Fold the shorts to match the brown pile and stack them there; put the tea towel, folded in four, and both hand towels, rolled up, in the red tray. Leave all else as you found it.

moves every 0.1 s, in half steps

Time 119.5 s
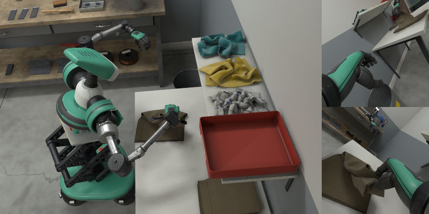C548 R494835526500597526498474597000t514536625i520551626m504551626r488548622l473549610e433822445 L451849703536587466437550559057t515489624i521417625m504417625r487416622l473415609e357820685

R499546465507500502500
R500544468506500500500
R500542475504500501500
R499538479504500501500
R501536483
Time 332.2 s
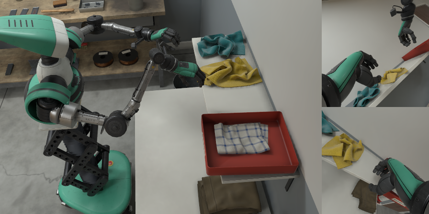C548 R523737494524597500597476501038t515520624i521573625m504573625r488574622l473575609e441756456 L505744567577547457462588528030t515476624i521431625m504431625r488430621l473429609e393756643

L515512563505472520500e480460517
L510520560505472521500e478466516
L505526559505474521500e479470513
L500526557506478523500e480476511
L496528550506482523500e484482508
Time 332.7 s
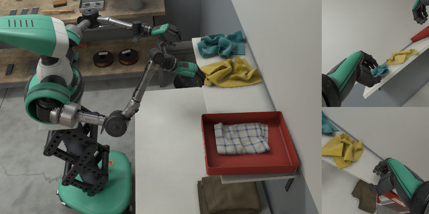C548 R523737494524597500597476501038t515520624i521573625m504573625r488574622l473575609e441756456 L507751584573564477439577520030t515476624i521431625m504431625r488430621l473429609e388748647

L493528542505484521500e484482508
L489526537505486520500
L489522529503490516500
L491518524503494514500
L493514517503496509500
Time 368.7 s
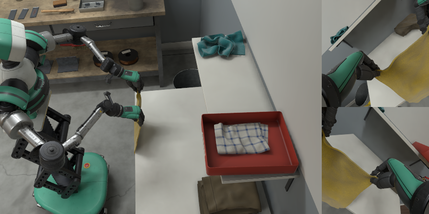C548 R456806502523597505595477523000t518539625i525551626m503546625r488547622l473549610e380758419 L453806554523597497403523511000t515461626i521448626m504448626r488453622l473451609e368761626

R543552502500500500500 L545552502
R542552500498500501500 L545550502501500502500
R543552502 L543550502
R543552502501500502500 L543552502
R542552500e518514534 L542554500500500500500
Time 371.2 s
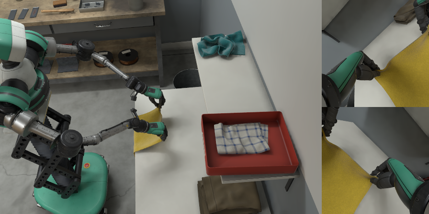C548 R483841503520598505595479523000t518539625i525551626m503546625r488547622l473549610e389770442 L480841556521598498403521512000t515461626i521448626m504448626r488453622l473451609e380772604

B510500500
B516500500
B520500501
B524500501
B528500501
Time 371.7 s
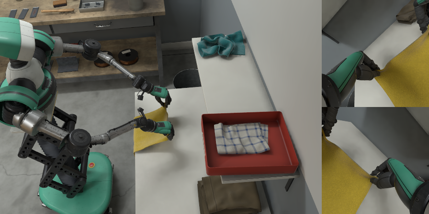C548 R494841504520598505595479523000t518539625i525551626m503546625r488547622l473549610e398770443 L490841556521598498403521511000t515461626i521448626m504448626r488453622l473451609e388772605

B532500500
B535500500
B536500501
B538500501
B539500501
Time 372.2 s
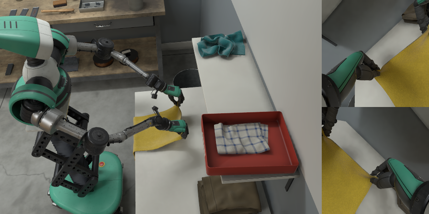C548 R513841506520598505595479523000t518539625i525551626m503546625r488547622l473549610e417770444 L510841558521598498403521511000t515461626i521448626m504448626r488453622l473451609e407772606

B538500501
B537500501
B536500501
B533500501
B530500500
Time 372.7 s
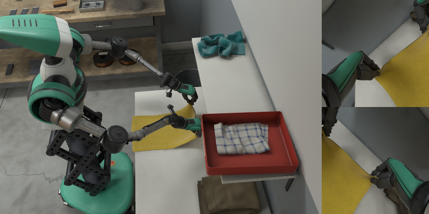C548 R532841507520598505595479524000t518539625i525551626m503546625r488547622l473549610e437770445 L529841560521598498403521511000t515461626i521448626m504448626r488453622l473451609e426772608

B527500500
B522500501
B517500501
B512500500
B507500500
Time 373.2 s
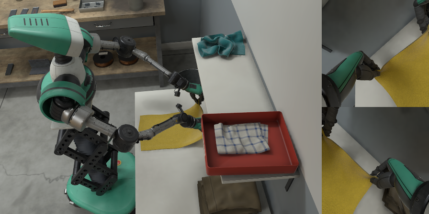C548 R542841508520598505595479524000t518539625i525551626m503546625r488547622l473549610e448770446 L538841560521598498403521511000t515461626i521448626m504448626r488453622l473451609e437772608

hold
hold
hold
hold
hold
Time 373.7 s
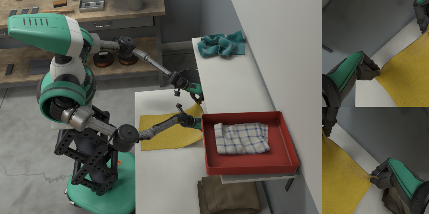C548 R542841508520598505595479524000t518539625i525551626m503546625r488547622l473549610e449770446 L538841560521598498403521511000t515461626i521448626m504448626r488453622l473451609e437772608

R502506499501500497500 L502506499499500498500
R501512497502500493500 L502514499500500494500
R501518496501500489500 L502520499499500490500
R503522495502502487500 L504524501497500486500
R503524495504502486500 L504526501497500484500
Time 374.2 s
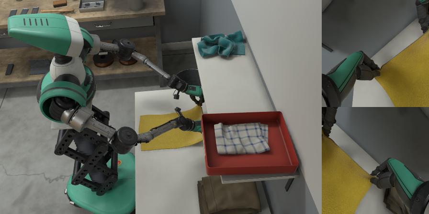C548 R543845507528596507593471523000t518539625i525551626m503546625r488547622l473549610e447774447 L540846560529596497405529511000t515461626i521448626m504448626r488453622l473451609e436776607

R501524496504500486500 L502526499497500484500
R499522496503500484500 L500524500499500484500
R498520494503500484500 L498522501499500485500
R496518495503500484500 L496520501499500485500
R495518497503500484500 L494518500497500484500
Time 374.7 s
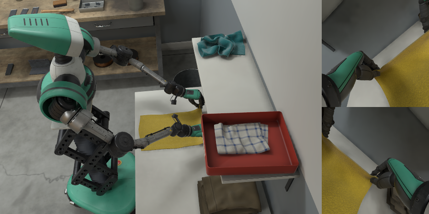C548 R543850506540591509589459522000t518539625i525551626m503546625r488547622l473549610e441783447 L540851560540591496409541511000t515461626i521448626m504448626r488453622l473451609e431785604

R493518498504500486500 L494518500497500484500
R493516498504500486500 L494516502499500484500
R493514498503500484500 L494514500499500484500
R492514496503500484500 L492514501499498484500
R490514497505500484500e473528513 L490514501499498484500
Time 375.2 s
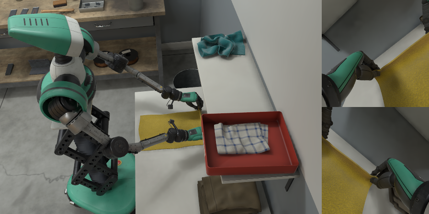C548 R542854506552585512582447520000t518539625i525551626m503546625r488547622l473549610e434792450 L539855560553584494416554510000t515461626i521448626m504448626r488453622l473451609e423794600

R490516497503500484500e475526515 L487516500499500484500
R489516498503500484500 L487516500499500484500
R486516496503500484500 L485516501499500485500
R484512497503500484500 L485514499499500485500
R482512498503500484500 L482514498499500484500
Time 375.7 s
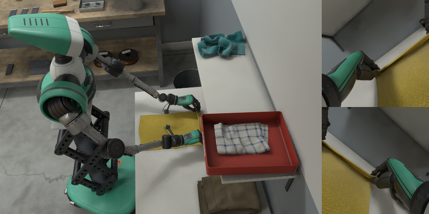C548 R539858505564575515573434517000t518539625i525551626m503546625r488547622l473549610e428798453 L535859560565575493425566509000t515461626i521448626m504448626r488453622l473451609e418799596

R480514498504500486500 L480512498497500484500e492508494
R478512499502500489500 L480510498497500486500
R479508501502498489500 L480510498499500490500
R484506501 L485506499499500492500
R492504501501500496500 L491504499
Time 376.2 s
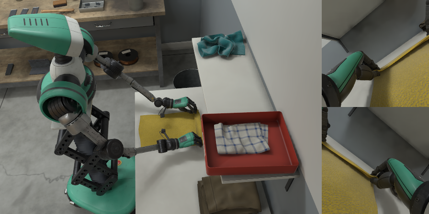C548 R534861505571568517567427516000t518539625i525551626m503546625r488547622l473549610e426799452 L531862559573568492432573508000t515461626i521448626m504447626r488453622l473451609e416801595

hold
hold
hold
R501498502498500513500m501496498 L502496499502500512500t502475490
R504494505495502523500t499513495i496492497m501502499r499505500l498505500e483510493 L504494501504500524500t501484493i499507497m500502497r499495500l498495500
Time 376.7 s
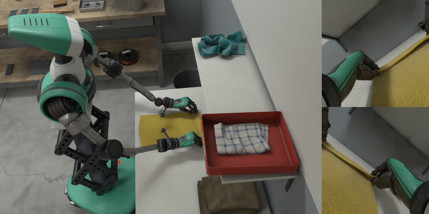C548 R534861505567572516571431517000t518539625i525551626m503546625r488547622l473550610e426799452 L531862559569572493428569508000t515461626i521448626m504447626r488453622l473451609e416801595

R502492506494500525500t498498498i497505499m500512500r499513500l498514501 L502494499503500528500t500500497i500494500m500492499r499488501l498486501
R499492504494500525500t497487500i497515500m500520501r499520500l499520501 L499492498503500527500t500513499i500486501m500489500r499480500l499480500
R499492503494500525500t498485500i499516499m501516501r500516500l500513500 L499490498502500525500t500514499i500484500m501487500r500484500l500486500
R497494503494500527500t499486500i498514499m501514500r501510500l501505499 L501492496505500526500t500514500i500486499m500490500r501490499l501494499
R496496501493500530500t500494500i499506500m501506500l501504499 L501496496504502530500t500506500i500495499m500494500r501496500l501496499
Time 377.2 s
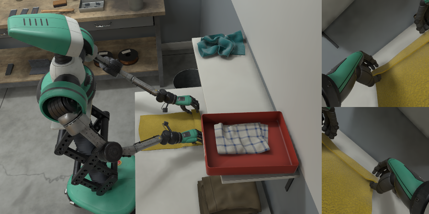C548 R533860506548587512585451520028t515525624i521569625m504567625r487568622l472567610e426798449 L530860558549587495414549510028t515475624i521431626m504433625r487432622l472432609e415801599

R496500499492500532500i499501500m500503500 L499500498505502532500t500501500
R496500499492500532500t500500501 L499500498505500532500i500501500r500499500
R498498501493500530500 L501498497505500532500
R498496501496500525500t500501500 L503496497503500527500
L502496499501500515500
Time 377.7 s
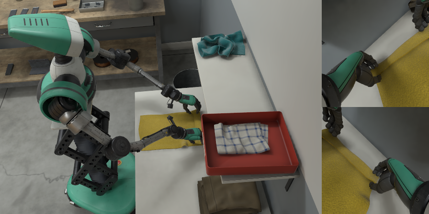C548 R532860506525597506594475523029t515525625i521569625m504569625r488569622l473571609e436788446 L530861558525597498404525511028t515475624i521432626m504431625r487431622l472429609e427790603

R500498500499500504500
hold
hold
hold
R501494502499500504500 L501496497499500504500
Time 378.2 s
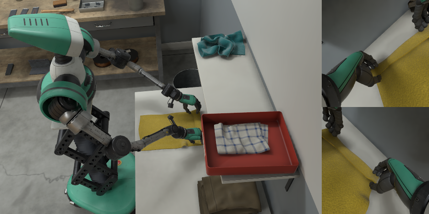C548 R532860506524597506594475523028t515525624i521569625m504569625r488569622l473571609e437787446 L530861558524597497404524511028t515475624i521432626m504431625r487431622l472429609e427789603

R501490504501500510500 L504492494499502509500
R504486505501500515500 L506488492498502513500
R506486504501498516500 L508486491497502516500
R505488509502498518500 L508490491496502518500
R504494507502498518500 L507494489496502518500
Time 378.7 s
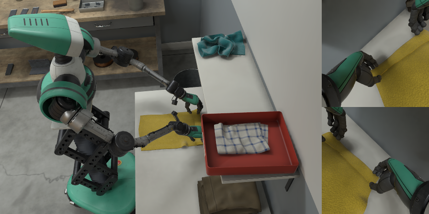C548 R532857508509599507597489524028t515525624i521569625m504569625r488569622l473571609e442782447 L531858556510599494401511512028t515475624i521432626m504431625r487431622l472429609e432784602

R503496509502496518500 L505496490496504518500
R501498510502496518500 L504496488496504518500
R501498510503498520500 L505498490496504518500
R501498510502498518500 L502498489496504518500
R503498509503498514500 L503498490497502516500
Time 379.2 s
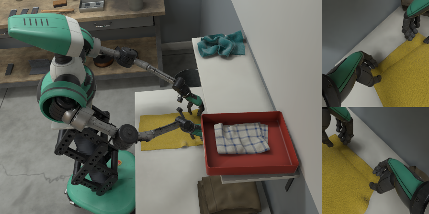C548 R532857511492599509596505527028t515525624i521569625m504569625r488569622l473571609e446778454 L532858553493599490401495515028t515475624i521432626m504431625r487431622l472429609e438780594

R501498508501498510500 L502500493498502511500
L501498496
R500498500501500502500
hold
hold
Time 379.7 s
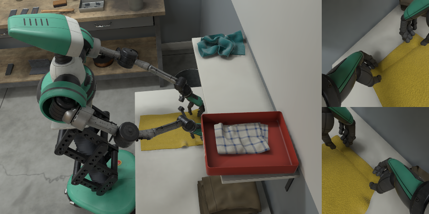C548 R532857512488599509596509527028t515525624i521569625m504569625r488569622l473571609e447778456 L532858552490599489402491516028t515475624i521432626m504431625r487431622l472429609e440779591

hold
B505500500
B512500500
B517500500
B515500500
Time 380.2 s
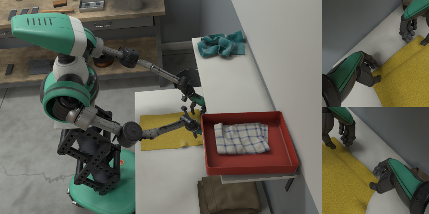C548 R537857512488599509596509527028t515525624i521569625m504569625r488569622l473571609e452778457 L537858553490599489402492516028t515475624i521432626m504431625r487431622l472429609e444779591

hold
hold
hold
hold
hold
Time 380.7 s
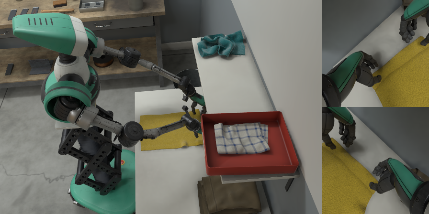C548 R537856512489599509596508527028t515525624i521569625m504569625r488569622l473571609e453778457 L537857552490599489402492516028t515475624i521432626m504431625r487431622l472429609e446779591

hold
hold
hold
hold
hold
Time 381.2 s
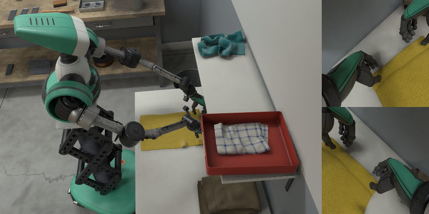C548 R538857512488599509596509527028t515525624i521569625m504569625r488569622l473571609e453778457 L538858553490599489402491516028t515475624i521432626m504431625r487431622l472429609e446779591

R502502499 L500502500
R504506501 L502506499501500502500
R504508501499500503500 L504510499
R503510501 L504510499501500502500
R503510501499500503500 L502510499501500502500
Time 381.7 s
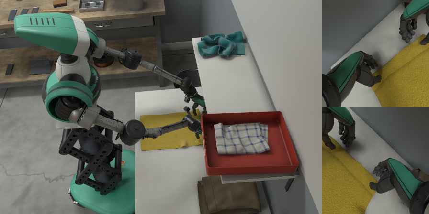C548 R539859512487599509596510527028t515525624i521569625m504569625r488569622l473571609e454778459 L539860553488599490402490516028t515475624i521432626m504431625r487431622l472429609e446779588

R503512501 L500510500501500502500
R502512499501498502500 L500512500501500502500
R500512500 L500514500501500502500
R500510500498500501500 L499510498
R500506500 L499506498
